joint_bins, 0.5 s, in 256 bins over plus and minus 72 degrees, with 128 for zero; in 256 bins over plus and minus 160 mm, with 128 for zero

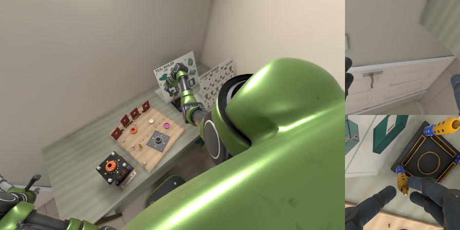R joints 31 35 60 33 -85 109, 623 -495 130, -9 -5 -99, -76 -64 10, 15, tips 0 -17 145, 12 15 147, -12 17 146. L joints 25 0 130 0 -109 -1, 524 426 301, 80 37 -47, -43 -20 -88, 126, tips 0 75 145, 12 -74 147, -12 -74 147. Torso joints 689. Base. Head -40 57. Camera 88 -45 901, 41 -34 -84, -64 -77 0

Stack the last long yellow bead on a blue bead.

119 113 162 131 105 128 46 128 127 128 128 130 128 128 128 128 128 128 128 128 128 128 255 128 128 128 128 128 128 128 128 128 128 128 128 128 128 128
